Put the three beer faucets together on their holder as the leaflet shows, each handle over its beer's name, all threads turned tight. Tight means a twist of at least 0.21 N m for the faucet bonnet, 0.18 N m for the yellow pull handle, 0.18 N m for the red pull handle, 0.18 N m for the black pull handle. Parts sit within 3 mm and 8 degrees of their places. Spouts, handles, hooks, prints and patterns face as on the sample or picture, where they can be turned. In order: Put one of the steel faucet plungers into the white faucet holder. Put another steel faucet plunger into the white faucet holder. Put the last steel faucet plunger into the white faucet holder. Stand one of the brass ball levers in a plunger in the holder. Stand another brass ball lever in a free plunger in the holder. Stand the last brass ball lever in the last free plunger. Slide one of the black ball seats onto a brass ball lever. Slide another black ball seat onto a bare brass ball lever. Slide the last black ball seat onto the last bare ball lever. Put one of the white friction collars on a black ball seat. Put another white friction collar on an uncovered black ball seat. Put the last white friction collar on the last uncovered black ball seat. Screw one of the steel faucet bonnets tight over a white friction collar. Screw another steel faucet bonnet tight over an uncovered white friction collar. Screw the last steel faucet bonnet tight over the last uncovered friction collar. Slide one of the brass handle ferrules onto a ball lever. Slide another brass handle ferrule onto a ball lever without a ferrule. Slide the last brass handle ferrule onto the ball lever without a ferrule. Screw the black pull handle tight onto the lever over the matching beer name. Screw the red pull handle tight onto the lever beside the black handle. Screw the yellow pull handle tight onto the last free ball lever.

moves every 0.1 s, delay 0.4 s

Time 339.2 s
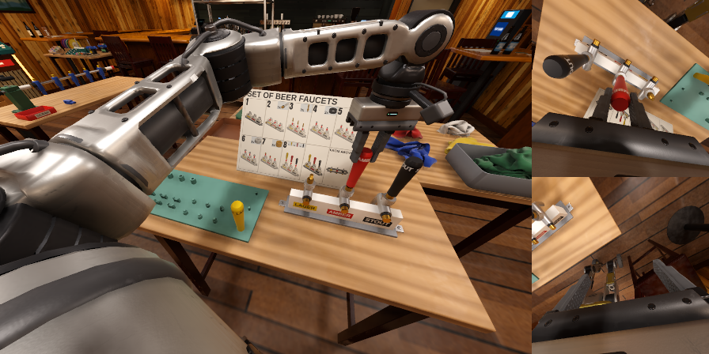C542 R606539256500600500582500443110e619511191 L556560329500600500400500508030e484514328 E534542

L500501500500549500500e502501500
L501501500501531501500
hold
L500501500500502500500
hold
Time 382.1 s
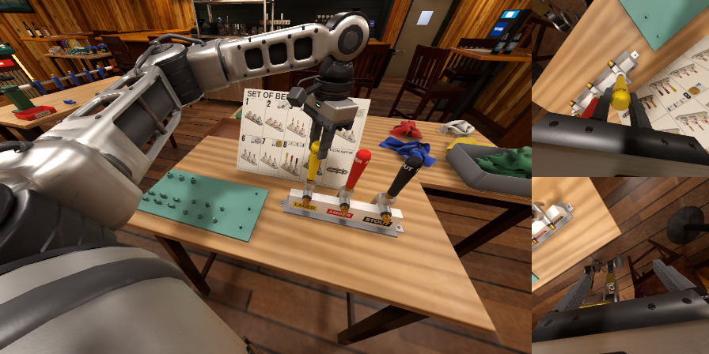C542 R606538256500600500582500443110e619511191 L532560337500600500470500595030e461519334 E534542

L499499499500496500500
L499499500500476500500e498495499
L500500500500456500500
L500500500500447500500
L500500500500446500500
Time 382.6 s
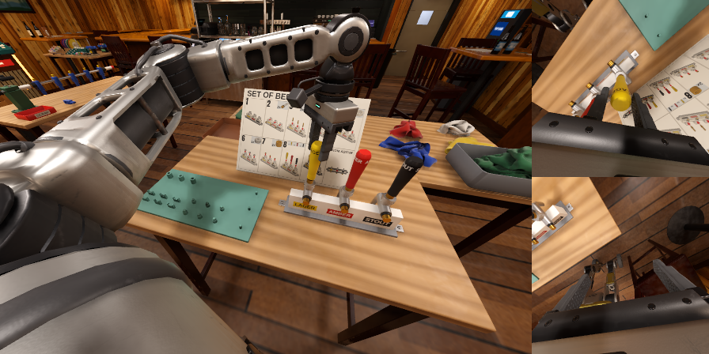C542 R606538256500600500582500443110e619511191 L532561337500600500470500595040e461519334 E534542

L500500500500445500500e499493499
L500500500500445500500
L500499500500445500500
L500500500500445500500
L500500500500445500500e500494499
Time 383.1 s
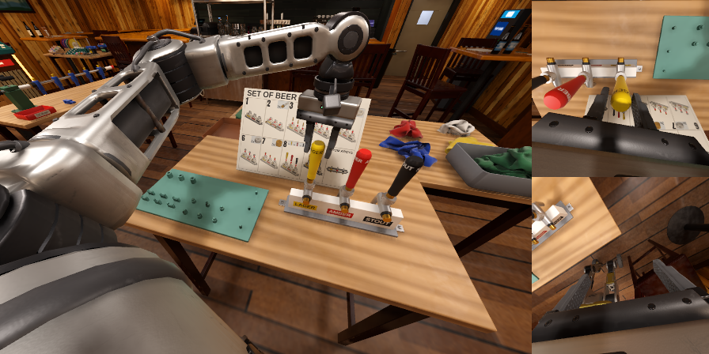C542 R606538256500600500582500443110e619510191 L532561337500600499408500540040e460517334 E534542

L500500500500445500500
L500500500500445500500
L500500500500446500500e500496499
L500499500500446500500
L500499500500445500500e500493498
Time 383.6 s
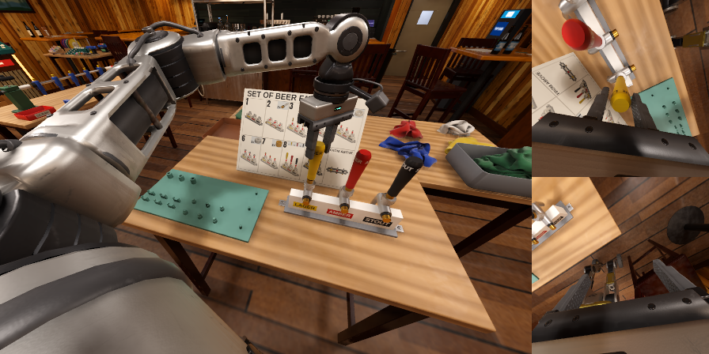C542 R606539256500600500582500443110e619511191 L532561337500600500420500441040e460515333 E534542

L500500500499445500500
L500500500499445500500
L500500500500445500500e500493498
L500500500500445500500
L499500500500445500500
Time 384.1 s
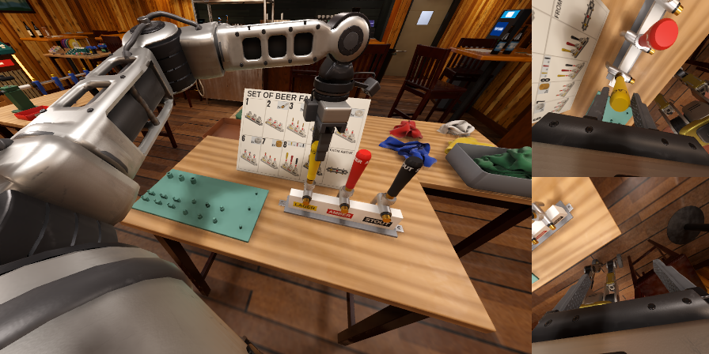C542 R606538256500600500582500443110e619511191 L532561337500600500510500401040e460512333 E534542

L499500500500445500500e500493498
L500500500500445500500
L500500500500446500500
L500500500500446500500e500492497
L500500500500449500500
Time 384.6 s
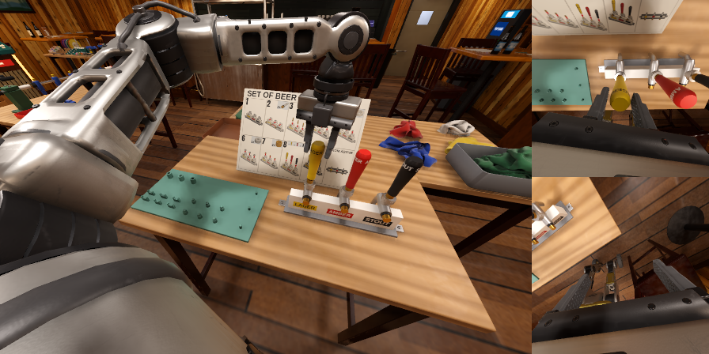C542 R606538256500600500582500443110e619511191 L531561337500600500591500459040e460509332 E534542

L500499500500468500500
L500500500500489500500
hold
L500500500500500500460
hold
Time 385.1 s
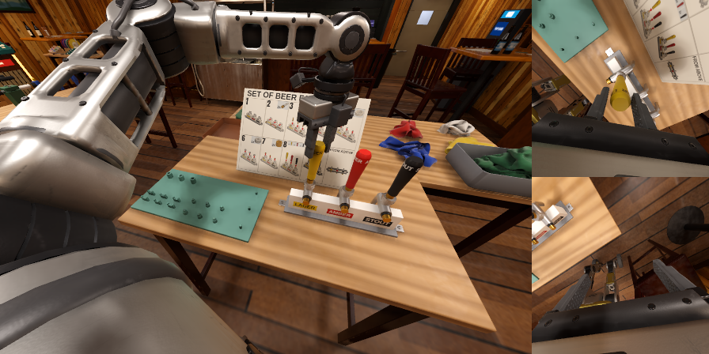C542 R606538256500600500582500443110e619511191 L531560337500600500586500552040e460505331 E534542

hold
hold
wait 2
L500500500500504500500
L500500500500522500500
L500500500500541500500e499505502
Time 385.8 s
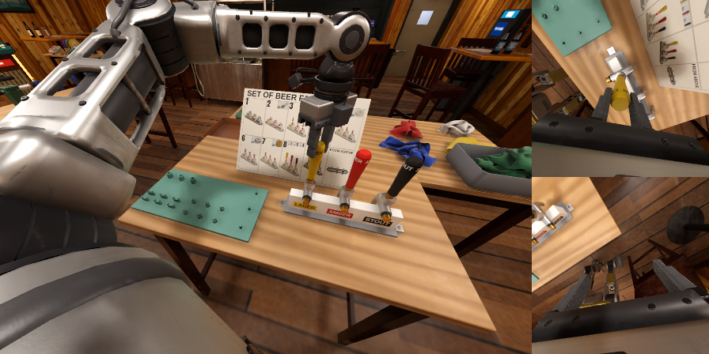C542 R606538256500600500582500443110e619511191 L531560337500600500583500555030e460505330 E534542

L500500500500549500500
L500500500500551500500e499505502
L500500500500552500500
L500500500500552500500
L500500500500552500500e500505501
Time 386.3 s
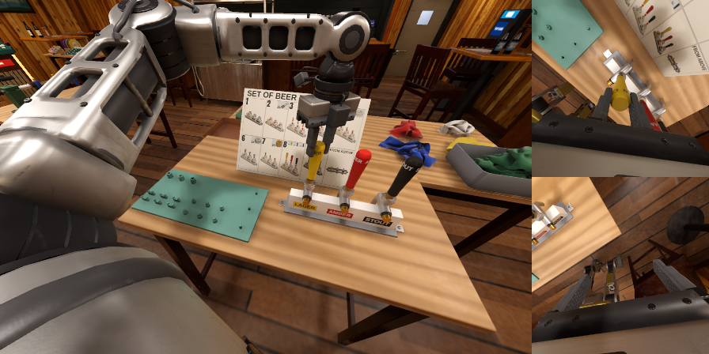C542 R606538256500600500582500443110e619511191 L531560337500600500597500526030e460506331 E534542

L500500500500551500500
L500500500500551500500
L500500500500552500500e500503501
L500500500500552500500
L500500500500552500500
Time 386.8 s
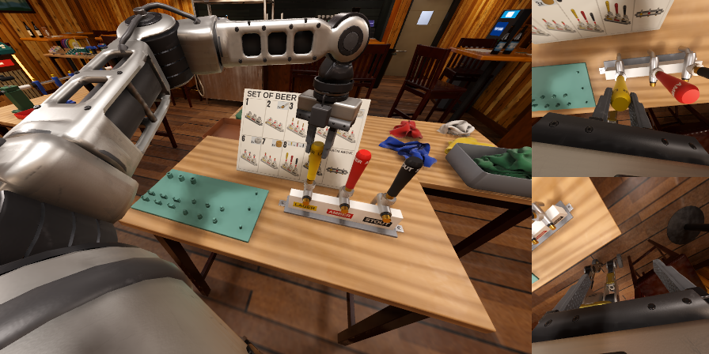C542 R606538256500600500582500443110e619511191 L531561337500600500576500434030e459510332 E534542

L500500500500552500500
L500500500500551500500e501503501
L500500500500551500500
L500500500500552500500
L500500500500552500500e502504501
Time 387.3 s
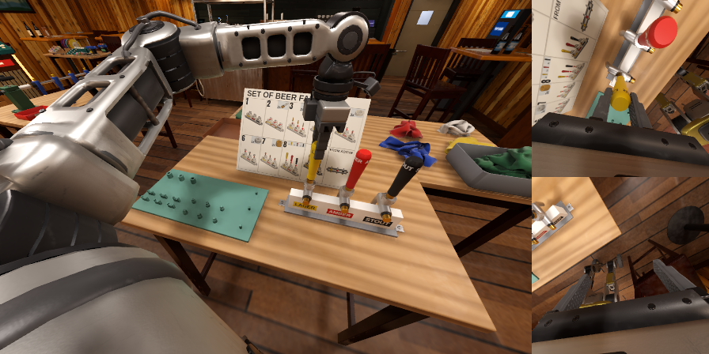C542 R606538256500600500582500443110e619511191 L531560337500600500488500401030e459513333 E534542

L500500500500551500500
L500500500500551500500
L500500500500552500500e500501500
L500500500500552500500
L500500500500552500500
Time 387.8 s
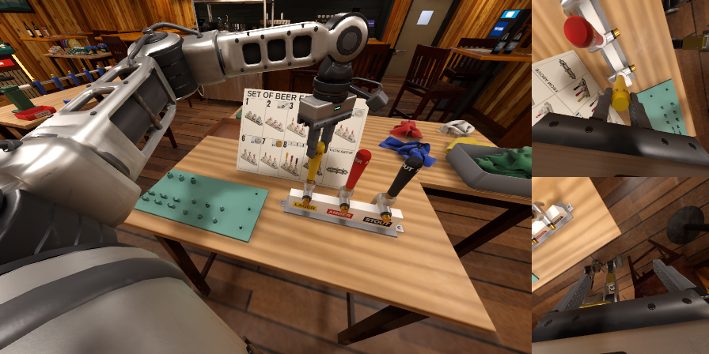C542 R606538256500600500582500443110e619511191 L531561337500600500411500455030e460515333 E534542

L500500500500552500500
L500500500500552500500e500501500
L500500500500551500500
L500500500501548500500
L500500500500530500500
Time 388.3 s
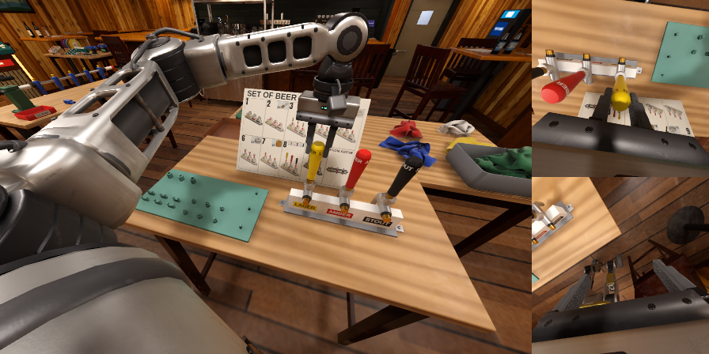C542 R606538256500600500582500443110e619511191 L531561337500600500413500549030e460517334 E534542

L500500500500510500500
hold
hold
L500500500500500500510
hold
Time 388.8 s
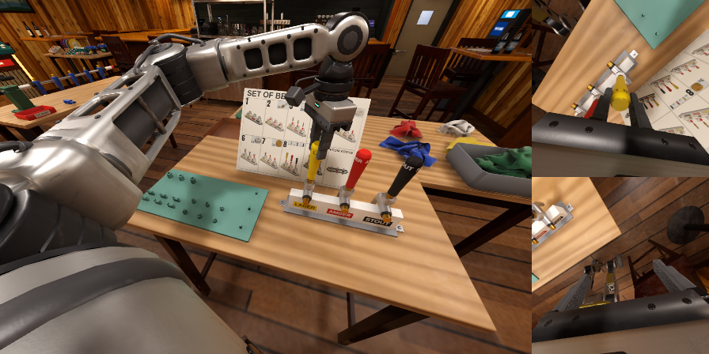C542 R606538256500600500582500443110e619511191 L531561337500600499478500597030e461519334 E534542

hold
hold
L500500500500497500500
L500500500500478500500
L500500500500459500500e499495499
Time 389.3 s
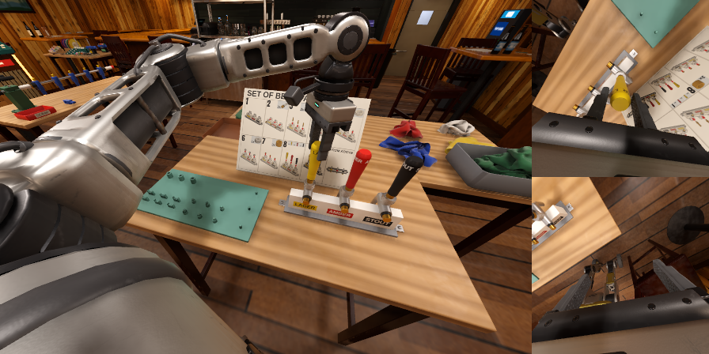C542 R606538256500600500582500443110e619511191 L531561337500600500479500598040e461519334 E534542

L500500500500450500500
L500500500500449500500
L500500500500449500500
L500500500500448500500e499493499
L500500500500448500500
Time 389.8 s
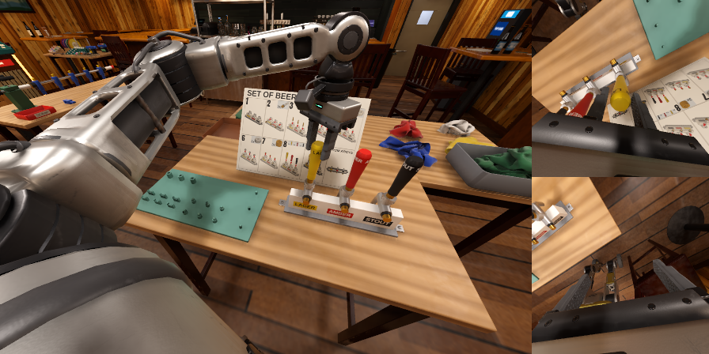C542 R606538256500600500582500443110e619510191 L531560337500600500441500581040e460518334 E534542

L500500500500449500500
L500500500500449500500
L500500500500448500500e500495499
L500500500500448500500
L500500500500448500500
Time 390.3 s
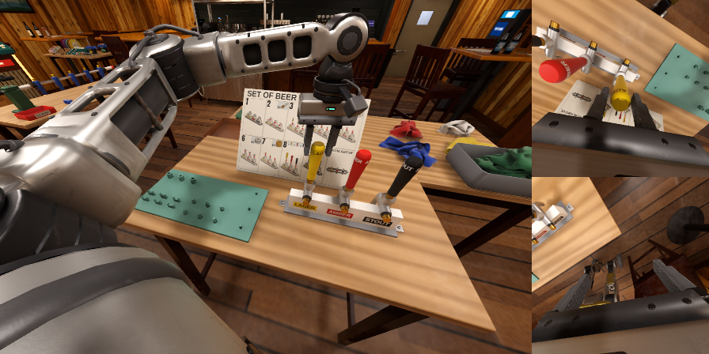C542 R606538256500600500582500443110e619511191 L531561337500600500400500497040e460516334 E534542

L500500500500449500500e500495499
L500500500500449500500
L500500500500448500500
L500500500499448500500e500493498
L500500500500449500500
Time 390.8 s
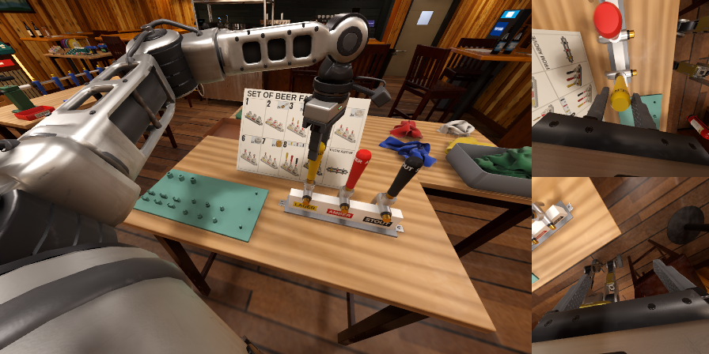C542 R606538256500600500582500443110e619511191 L531561337500600500447500415040e460514333 E534542

L500499500500449500500
L500500500500448500500
L500500500500448500500e500494498
L500500500500449500500
L500500500500449500500
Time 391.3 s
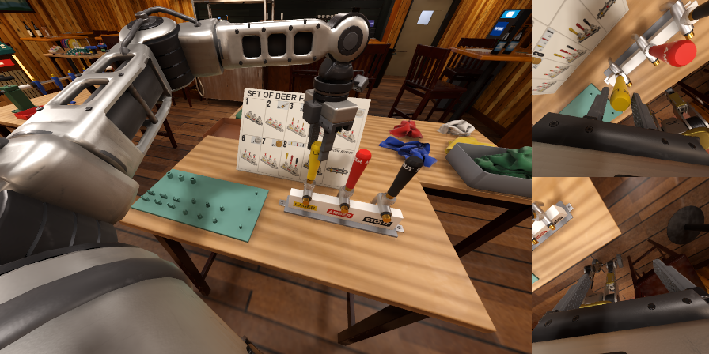C542 R606538256500600500582500443110e619511191 L531561337500600500549500413040e460511332 E534542

L500500500500448500500e499493498
L500500500500448500500
L500500500500449500500
L500500500500452500500e499492497
L500500500500470499500
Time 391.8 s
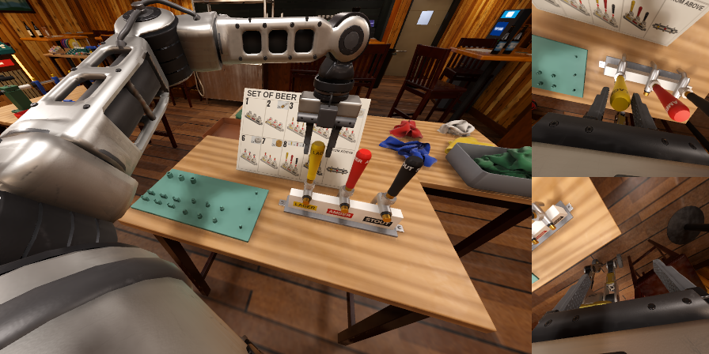C542 R606538256500600500582500443110e619511191 L531561337500600500599500483040e460509332 E534542

hold
L500500500500499500500
L500500501500500500460
hold
hold
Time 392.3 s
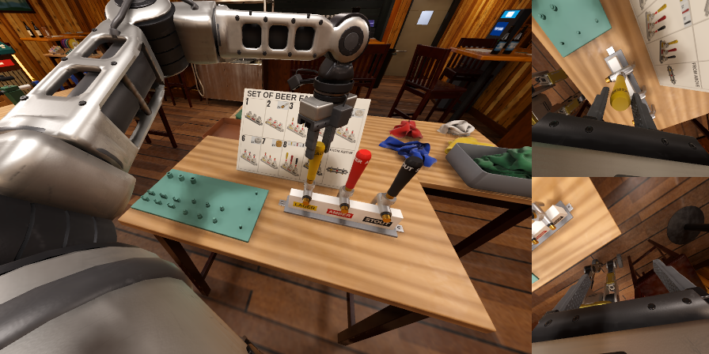C542 R606538256500600500582500443110e619511191 L532561337500600500583500555040e460505330 E534542

L500500500
L500500500500504501500
L500500500500522501500
L500500500500541500500
L500500500500549500500
L500500500500551501500e501506502
